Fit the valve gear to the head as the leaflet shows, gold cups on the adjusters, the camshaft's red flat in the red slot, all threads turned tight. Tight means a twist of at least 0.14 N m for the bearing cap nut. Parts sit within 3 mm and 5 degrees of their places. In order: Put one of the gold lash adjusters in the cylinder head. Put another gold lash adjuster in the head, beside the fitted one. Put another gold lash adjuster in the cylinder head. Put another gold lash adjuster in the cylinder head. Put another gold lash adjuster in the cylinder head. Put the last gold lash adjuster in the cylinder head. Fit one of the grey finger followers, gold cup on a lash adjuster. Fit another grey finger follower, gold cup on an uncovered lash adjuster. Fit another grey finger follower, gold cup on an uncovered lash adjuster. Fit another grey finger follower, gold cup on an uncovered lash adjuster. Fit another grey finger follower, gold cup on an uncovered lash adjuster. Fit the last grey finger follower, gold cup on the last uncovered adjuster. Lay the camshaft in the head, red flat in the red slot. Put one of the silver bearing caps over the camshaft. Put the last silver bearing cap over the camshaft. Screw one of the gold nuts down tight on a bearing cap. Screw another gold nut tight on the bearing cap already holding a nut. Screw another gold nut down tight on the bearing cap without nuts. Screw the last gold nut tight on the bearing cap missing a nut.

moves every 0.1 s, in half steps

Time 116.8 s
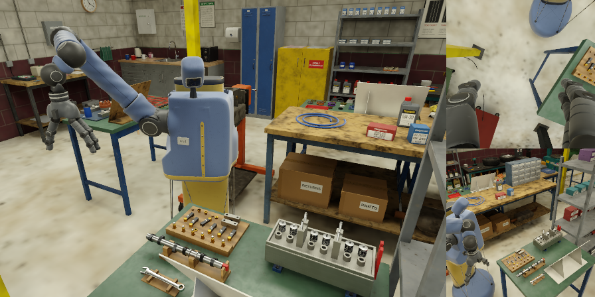C523 R354602499500600501600500490153t500408677i515590678m485590678e317512604

R503496503t500501500i500499500m500499500
R503490501t500509500i500491500m500491500
R503482501t500512500i500488500m500488500
R503482503t500511500i500489500m500489500
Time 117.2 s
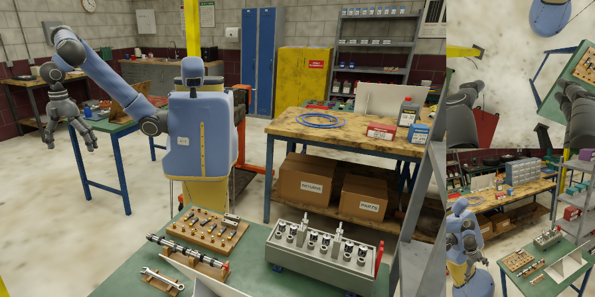C523 R354600498500600501600500490140t500418677i515580679m485580679e318511604

Rt500509499i500490499m500490499
Rt500507500i500489500m500489500
Rt500506500i500489500m500489500
Rt500506500i500489500m500489500
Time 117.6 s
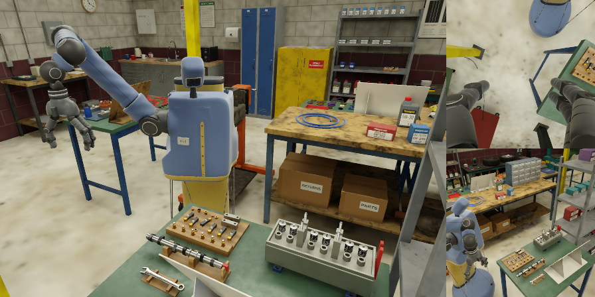C523 R354599499500600501600500490119t500427677i515568678m485568678e318511605

Rt500507500i500489500m500489500
R503496503t500507500i500489500m500489500
R504494505t500508500i500489500m500489500
R506494504t500508500i500489500m500489500
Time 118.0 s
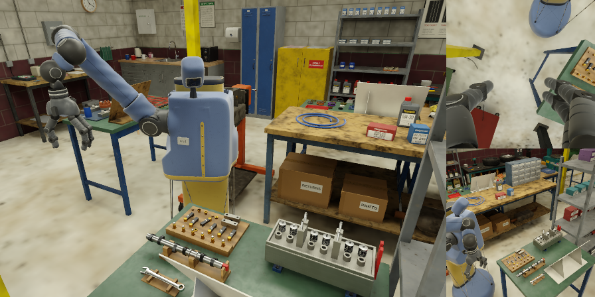C523 R354599499500600501600500490097t500435677i515555678m485555678e318511605

Rt500509500i500488500m500488500
Rt500509500i500488500m500488500
Rt500509500i500488500m500488500
Rt500509500i500488500m500488500
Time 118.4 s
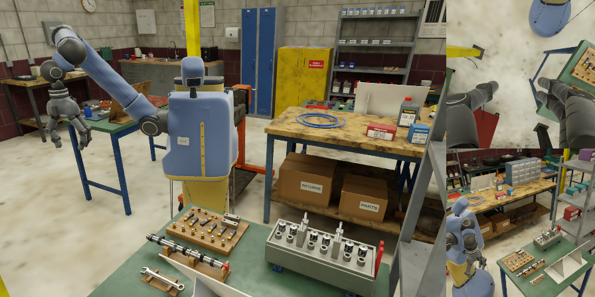C523 R355599499500600501600500490073t500446677i515541678m485541678e319510605

Rt500510500i500488500m500488500
R502492504t500511500i500487500m500487500
R502486504t500512500i500487500m500487500e495492498
R503478501t500512500i500487500m500487500e494484496
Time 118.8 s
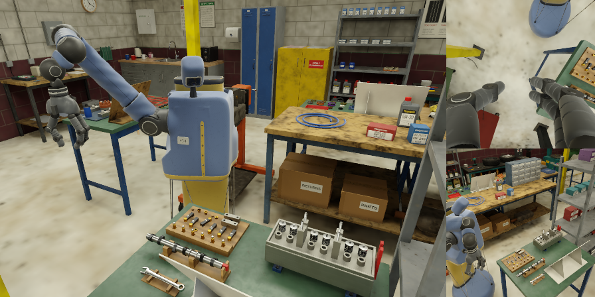C523 R354597499500600501600500490045t500459677i515526678m485526678e319510605

R503474501t500513500i500493500m500493500e496478495
R503470503t500513500i500494500m500494500e497474497
R503460503t500513500i500496500m500496500e495468498
R503454503t500510499i500498499m500498499e497462497
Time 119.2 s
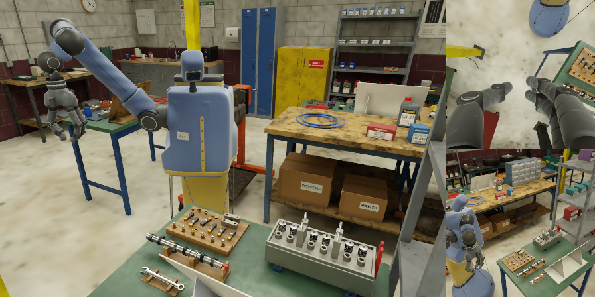C523 R355590499500600501600500490023t500474677i515519679m485519679e319503605

R503450501t500507498i500492498m500492498e499458498
R503446501t500505500i500499500m500499500e502456499
R503448503t500506498i500496499m500496499e500458500
R503452503t500513496i500492497m500492497e499460498
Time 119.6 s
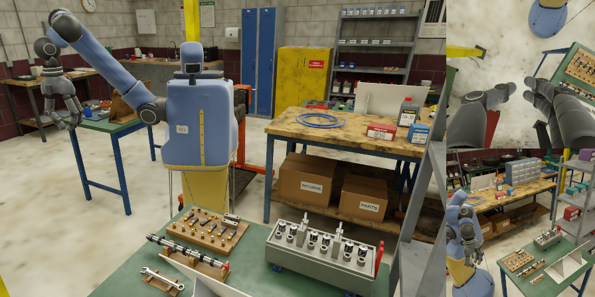C523 R355579499500600501600500490011t500482676i515515677m485515677e319493605

R503456501t500501500i500502500m500502500e497462497
R503458501e497462497
R503458503t500494503i500506502m500506502e497462497
R503454503e497462499
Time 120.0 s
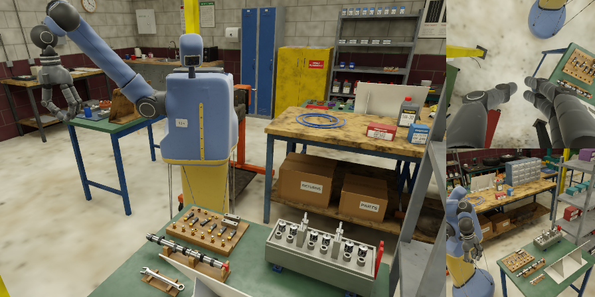C523 R355571499500600501600500490013t500482676i515517678m485517678e320484605

R503456503e497464497
R503460503e495464498
R501458502e497462497
R501456502e497462497
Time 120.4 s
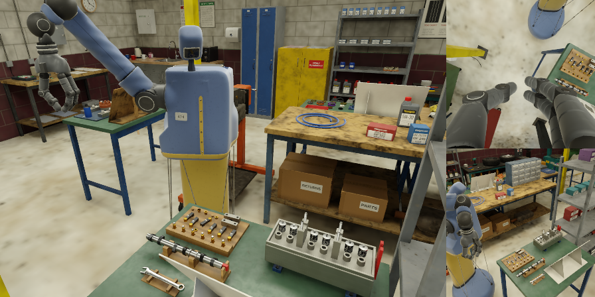C523 R354562499500600501600500490013t500481677i515517678m485517678e320475605

R503458503e495464498
R503458503e494464496
R503454503e497462497
R503454503e497462497
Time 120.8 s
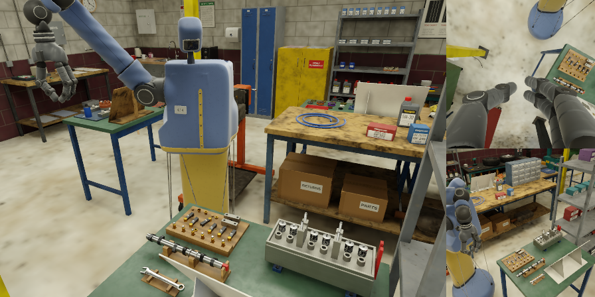C523 R354553499500600501600500490013t500481677i515517678m485517678e319466605

R503456503e497462497
R503458503e497462497
R503458503e497462497
R503454503e497462497
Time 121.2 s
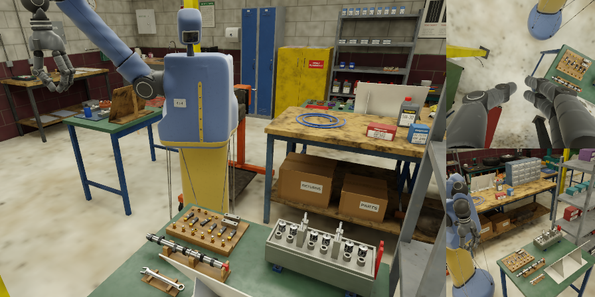C523 R354544499500600501600500490013t500481677i515517678m485517678e319457605

R503454501e497462497
R503458503e497462497
R503460503e495464498
R503456503e497462497
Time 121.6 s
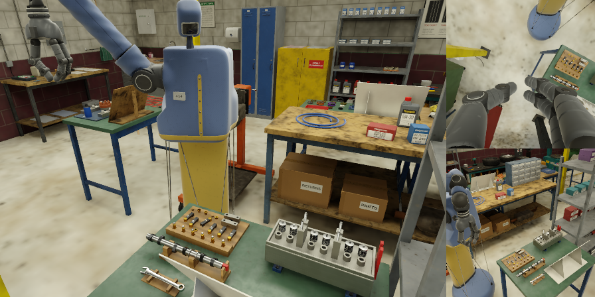C523 R354535499500600501600500490013t500481677i515517678m485517678e319448605

R503456503e497462497
R503454503e497462497
R503458503e494464496
R503458503e494462496
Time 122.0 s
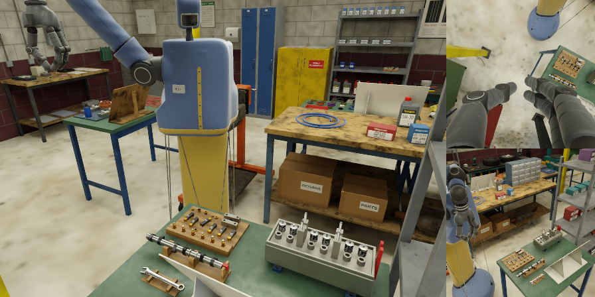C523 R354526499500600501600500490013t500481677i515517678m485517678e319440605

R503454503e497460497
R503454503e497460497
R503454503e497460497
R503452503e498460496
